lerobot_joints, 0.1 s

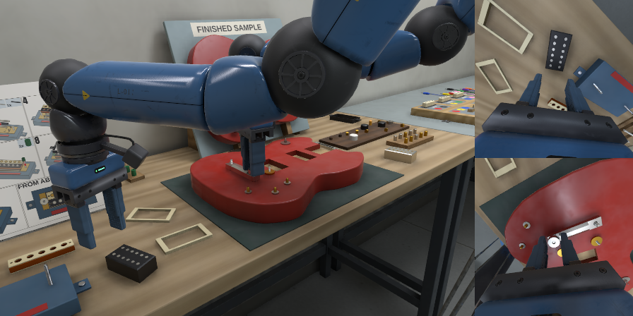R joints -38 29 64 0 -94 151, 498 106 78, -1 0 -100, 92 -39 0, 28. L joints 24 24 68 0 -93 -9, 541 416 60, 0 0 -100, -24 97 0, 48. Torso joints 805. Base. Camera 58 587 340, 67 -66 -35, -72 -70 -5
{"right_j1.pos": -37.6, "right_j2.pos": 29.2, "right_j3.pos": 64.2, "right_j4.pos": 0.0, "right_j5.pos": -93.8, "right_j6.pos": 150.5, "right_grip.pos": 30, "left_j1.pos": 23.6, "left_j2.pos": 24.5, "left_j3.pos": 68.5, "left_j4.pos": 0.0, "left_j5.pos": -93.0, "left_j6.pos": -9.5, "left_grip.pos": 51, "t1.pos": 804.5, "forward.pos": 0.0, "left.pos": 0.0, "turn_left.pos": 0.0}

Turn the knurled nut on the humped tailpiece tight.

{"right_j1.pos": -37.7, "right_j2.pos": 29.2, "right_j3.pos": 64.2, "right_j4.pos": -0.1, "right_j5.pos": -93.7, "right_j6.pos": 124.6, "right_grip.pos": 30, "left_j1.pos": 23.6, "left_j2.pos": 24.5, "left_j3.pos": 68.5, "left_j4.pos": 0.0, "left_j5.pos": -93.0, "left_j6.pos": -9.5, "left_grip.pos": 51, "t1.pos": 804.5, "forward.pos": 0.0, "left.pos": 0.0, "turn_left.pos": 0.0}
